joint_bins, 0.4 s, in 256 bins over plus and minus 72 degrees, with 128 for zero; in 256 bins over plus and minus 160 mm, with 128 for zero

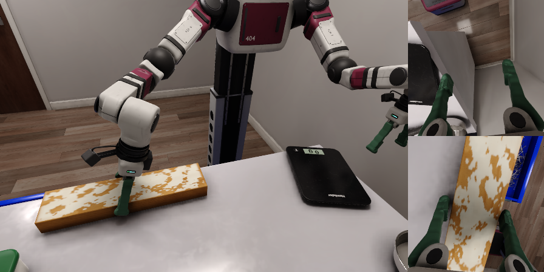R joints 43 49 36 -160 83 65, 500 -546 35, 0 -34 -94, -100 1 0, 100. L joints 53 6 63 11 -113 13, 562 212 70, 0 0 -100, 0 100 0, 100. Torso joints 825. Camera 903 -471 467, -77 25 -59, 29 96 2

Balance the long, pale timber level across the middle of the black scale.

128 128 127 128 127 128 153 128 128 128 128 128 128 255 128
